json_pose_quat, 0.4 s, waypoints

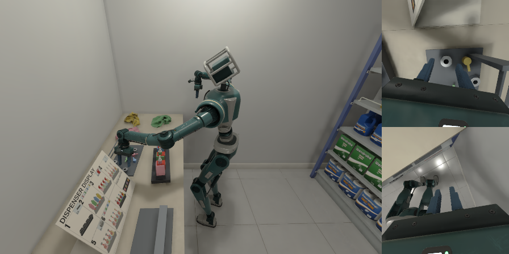R 333 -333 281, 0 0 -100, 18 -98 0, 22. L 502 530 73, -5 22 -97, 99 15 -2, 52. Base. Camera -207 1205 883, 31 -81 -50, -93 -38 4
{"right": {"position": [0.333, -0.333, 0.281], "rotation": [0.001, -0.996, -0.090, -0.002], "gripper": 0.022}, "left": {"position": [0.502, 0.530, 0.073], "rotation": [0.091, -0.650, -0.751, -0.067], "gripper": 0.052}, "base": [0.000, 0.000, 0.000]}

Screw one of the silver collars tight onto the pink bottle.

{"left": {"position": [0.506, 0.532, 0.025], "rotation": [0.075, -0.653, -0.751, -0.066]}}
